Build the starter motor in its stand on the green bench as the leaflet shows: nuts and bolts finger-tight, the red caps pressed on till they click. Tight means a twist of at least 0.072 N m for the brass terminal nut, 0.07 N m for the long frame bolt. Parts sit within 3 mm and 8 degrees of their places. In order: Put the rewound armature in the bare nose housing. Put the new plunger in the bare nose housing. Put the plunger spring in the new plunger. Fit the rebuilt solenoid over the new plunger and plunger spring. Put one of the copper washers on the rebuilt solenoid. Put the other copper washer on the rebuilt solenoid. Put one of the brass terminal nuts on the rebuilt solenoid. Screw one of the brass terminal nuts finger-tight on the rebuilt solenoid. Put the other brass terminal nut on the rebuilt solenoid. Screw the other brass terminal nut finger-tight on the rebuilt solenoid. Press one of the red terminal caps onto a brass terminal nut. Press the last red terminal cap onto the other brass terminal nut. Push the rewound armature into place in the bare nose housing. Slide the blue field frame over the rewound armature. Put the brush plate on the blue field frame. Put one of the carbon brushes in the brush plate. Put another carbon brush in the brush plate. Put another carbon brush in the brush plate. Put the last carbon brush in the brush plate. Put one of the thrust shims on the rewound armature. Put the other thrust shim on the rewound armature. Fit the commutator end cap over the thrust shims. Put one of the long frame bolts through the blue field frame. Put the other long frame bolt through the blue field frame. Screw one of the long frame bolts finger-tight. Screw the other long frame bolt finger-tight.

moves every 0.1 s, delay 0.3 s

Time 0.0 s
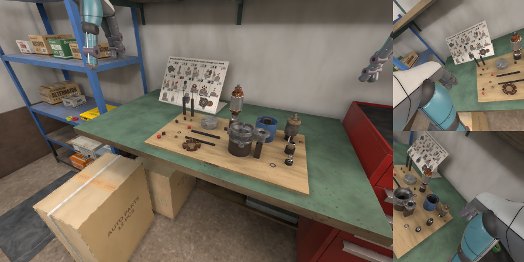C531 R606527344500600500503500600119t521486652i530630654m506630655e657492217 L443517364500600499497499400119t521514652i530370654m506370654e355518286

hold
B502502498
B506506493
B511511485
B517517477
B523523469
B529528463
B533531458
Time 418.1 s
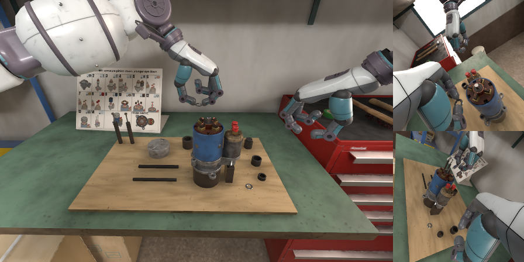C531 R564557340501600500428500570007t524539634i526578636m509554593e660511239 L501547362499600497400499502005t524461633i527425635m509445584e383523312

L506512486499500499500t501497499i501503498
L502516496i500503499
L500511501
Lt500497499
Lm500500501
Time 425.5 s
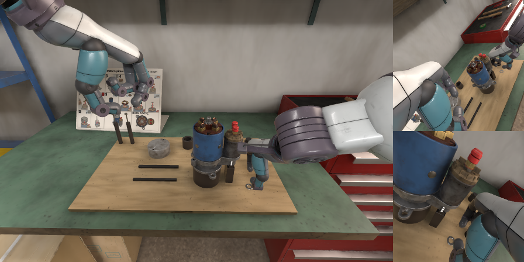C531 R538596342496600501510500599016t524533633i525584636m509554593e638499274 L463536327501600500445500416012t524464633i526419636m509445592e343514268

L500500499
hold
hold
R500509499
R500518499500501500500
R499523499
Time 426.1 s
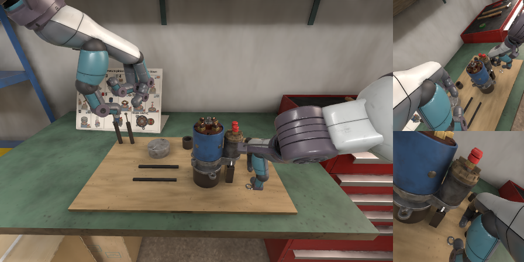C531 R538596342496600501510500599016t524533633i525584636m509554593e638499275 L463536327500600500445500417012t524464633i526419636m509445592e343513268

R500521500
R500516500
R500510500
hold
hold
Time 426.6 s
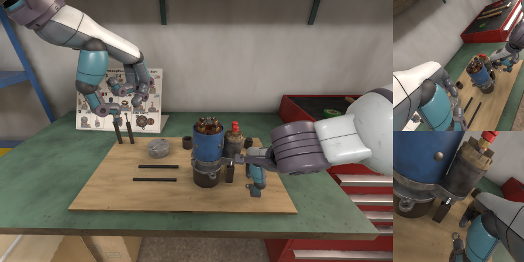C531 R538605342496600500511500599016t524533633i525584636m509554593e637503278 L463536327500600500445500417012t524464633i526419636m509445592e343513268

R500501500
hold
Rt500502500i500498500
Rt500505500i501495500
hold
Ri501495500
Ri500495500
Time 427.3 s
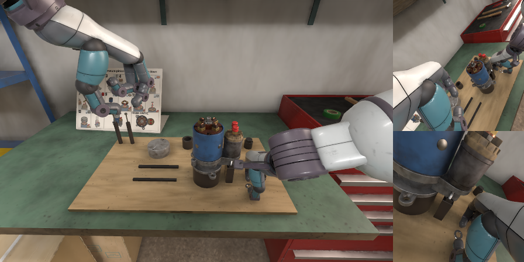C531 R538607342496600501511500599015t524534633i526583635m509554593e636504279 L463536327500600500445500417012t524464633i526419636m509445592e343513268

Rt500501500i500495500
Rt500502500i500495500
Rt500503499i501495500
Rt500499500i500499500
Rt500502499i500498499m500500499
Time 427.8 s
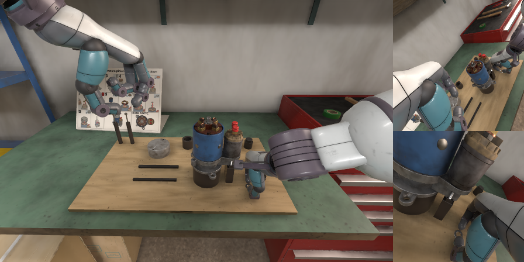C531 R538607342496600501511500599006t524538634i527575635m509554593e636504279 L463536327500600500445500417012t524464633i526419636m509445592e343513268

Rt500503498i500497498m500499496
hold
Rt501504498i501496498m500500496
Ri501496499m500500496
Rt500504499m500500496
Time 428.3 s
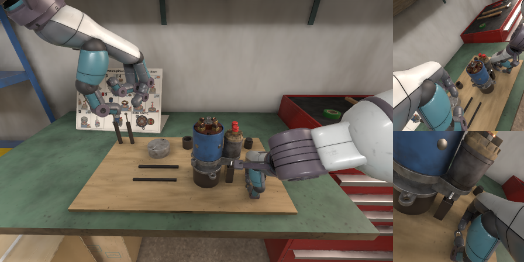C531 R538607342496600501511500599005t524538633i527574635m509554590e636504279 L463536327500600500445500417012t524464633i526419636m509445592e343513268

Rm500500496
Rm500500497
R500497500m500501497
R500491500e503499496
R503483495500498500500
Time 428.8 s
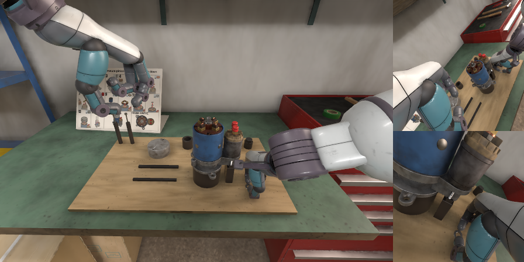C531 R538607342496600501511500599005t524538634i527574636m509554584e636504279 L463536327500600500445500417012t524464633i526419636m509445592e343513268

R507476487500495500500t500503499i500497499m500500501
R509466483500491500500m500500502
R508455485500487500500
R506447490499484500500m500500502e520489458
R503445496499482500500e516491463
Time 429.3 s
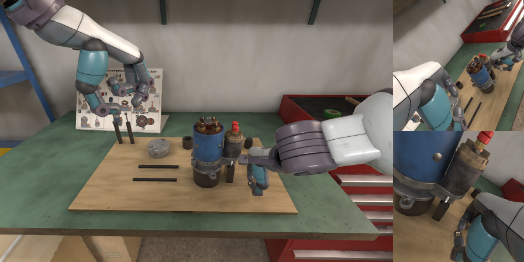C531 R540599339496600501507500600006t524538634i527574636m509555582e642501270 L463536327500600500445500417012t524464633i526419636m509445592e343513268

R501446499499482500500i501497498e512492469
R499446501500481500500m500500499e509493475
R498448501500481500500t501505499i501495498e506495481
R497450502499481500500t501505498m500500498e504495487
R495452503499481500500m500500498
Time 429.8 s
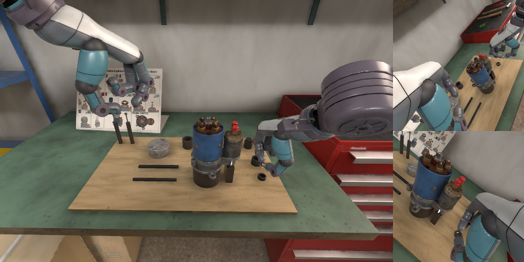C531 R542573335497600499478500598006t524538634i527574636m509555584e650496252 L463536327500600500445500417012t524464633i526419636m509445592e343513268

R492453505499480501500t500505498
R488454506500480501500m500501498
R486456507500481500500
R483458509499481500500e487490518
R479461511499481500500e484491524
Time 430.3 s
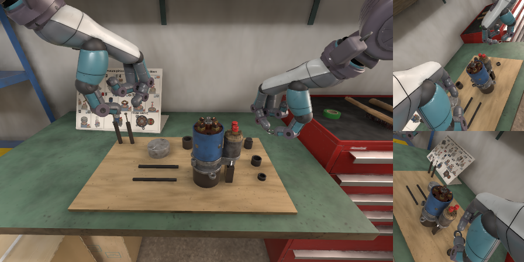C531 R539548336497600498446500584006t524538634i527573636m509555582e649493249 L463536327500600500445500417012t524464633i526419636m509445592e343513268

R476463512499481500500
R472465513500481500500
R468468515500481501500
R465472516499482500500
R464481517499483500500
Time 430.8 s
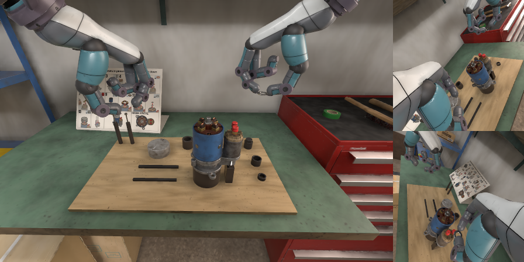C531 R529527341499600497421501562006t524538634i527573636m509556581e640487261 L463536327500600500445500417012t524464633i526419636m509445592e343513268

R464492517500484500500
R468508515500485501500
R474524512500485501500
R481539509500485500500
R488549507500485500500e493528526
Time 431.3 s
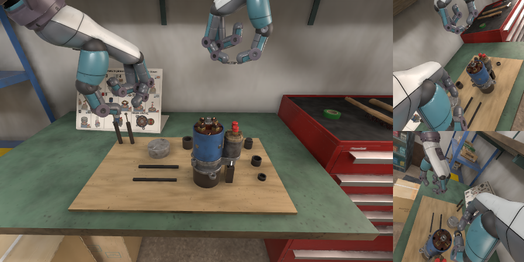C531 R512517349500600497406501534006t524538634i527573636m509556581e625483279 L463536327500600500445500417012t524464633i526419636m509445592e343513268

R492552504500485500500e497532523
R497551502500487501500t500504498
R499542500500491501500i500496498m500499501
R500530500500495500500t500503499m500499503
R500517499
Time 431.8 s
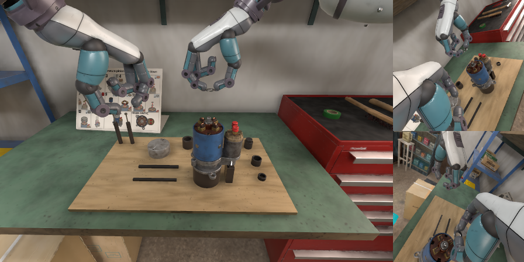C531 R504538352500600497400501508006t524538634i527573636m509556581e621496291 L463536327500600500445500417012t524464633i526419636m509445592e343513268

Rm500500503
R500502500i501497498
hold
hold
hold
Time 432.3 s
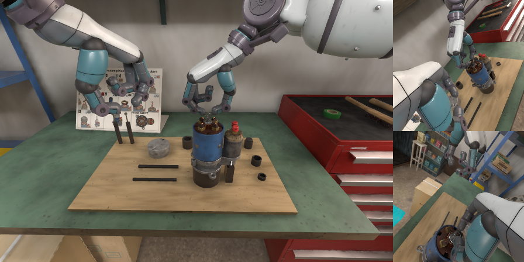C531 R503550352500600497400500502006t524538634i527573636m509555584e621500293 L463536327500600500445500417012t524464633i526419636m509445592e343513268

R500500499
R500501498
hold
hold
hold
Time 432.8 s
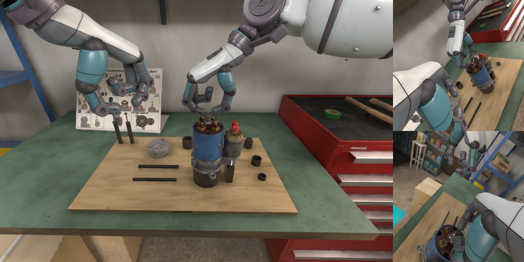C531 R503550352500600497400500502006t524538634i527573636m509555585e621500293 L463536327500600500445500417012t524464633i526419636m509445592e343513268

hold
R500501499
R500503499
hold
R500502500
R500502501
hold
R500501500
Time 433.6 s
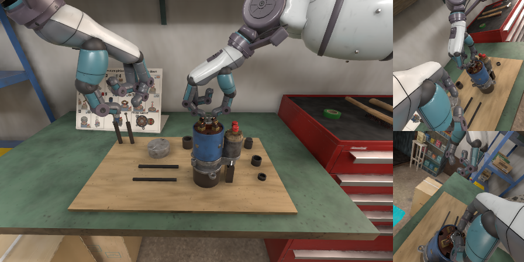C531 R504551352500600497400500502006t524538634i527573636m509555585e622500292 L463536327500600500445500417012t524464633i526419636m509445592e343513268

hold
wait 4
R500502501
R500505500
R500506500
R500506500
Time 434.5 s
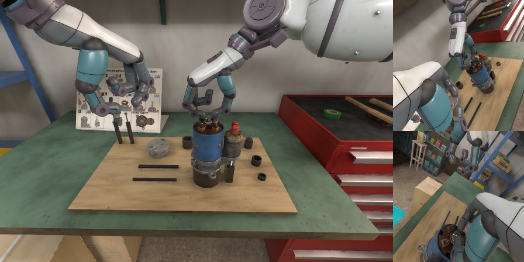C531 R504551352500600497400500502006t524538634i527573636m509555585e622501293 L463536327500600500445500417012t524464633i526419636m509445592e343513268

hold
hold
hold
Rt501503499i500498499 Lt500502500i500499500
Rt500501500i500499500 Lt500505500i499495500
